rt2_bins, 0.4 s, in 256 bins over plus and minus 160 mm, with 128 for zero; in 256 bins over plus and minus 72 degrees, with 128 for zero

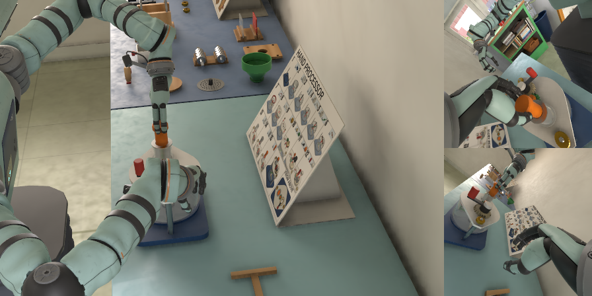R 470 -139 207, 13 23 -97, 48 84 26, 36, tips 12 15 105, 20 63 105, 5 64 106. L 421 143 221, -1 2 -100, -1 100 2, 32, tips 14 -16 104, 20 -61 106, 6 -60 105. Base. Camera 419 -1298 1082, 8 83 -55, 99 -12 -4

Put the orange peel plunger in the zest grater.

0 128 128 128 128 128 128 140 128 128 128 128 128 128 128 128 128 129 129 126 126 130 128 201 128 128 128 128 128 128 128 128 128 128 128 128
